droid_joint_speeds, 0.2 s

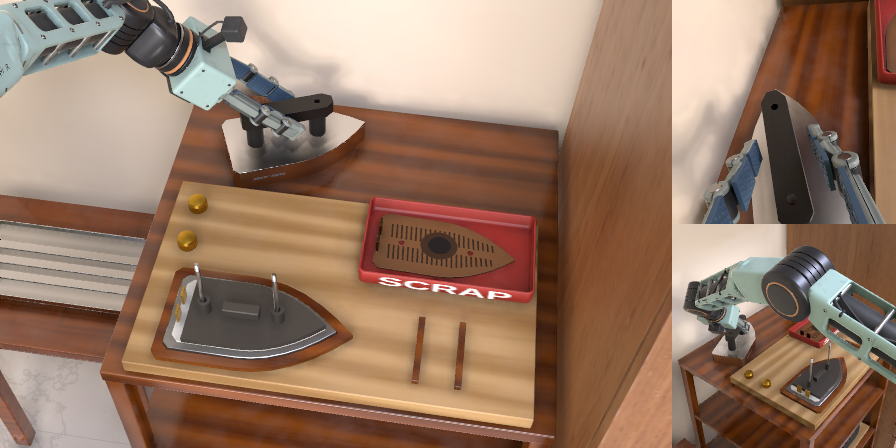R joints -21 66 -15 57 -38 46 -89, 791 11 845, 44 -53 -72, -77 -64 0, 54. Torso joints 309. Base. Camera -1 -439 1751, 56 26 -79, 43 -90 1

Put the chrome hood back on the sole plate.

[0.00, 0.01, 0.00, -0.02, 0.00, 0.01, -0.01, 0.90, 0.000, 0.000, 0.000, 0.00]
